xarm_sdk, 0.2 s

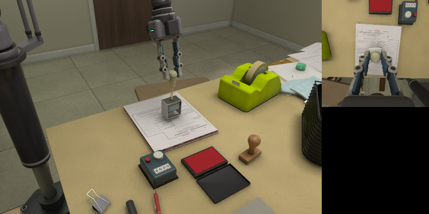R 582 25 170, 25 -24 -94, -71 -71 0, 27. Camera 723 -610 500, -21 79 -57, 96 27 1
arm.set_servo_cartesian([582.1, 25.4, 170.3, -179.7, -20.1, -45.2])
arm.set_gripper_position(213)

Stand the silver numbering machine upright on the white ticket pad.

arm.set_servo_cartesian([576.6, 18.7, 168.3, -179.9, -20.1, -45.2])
arm.set_gripper_position(0)
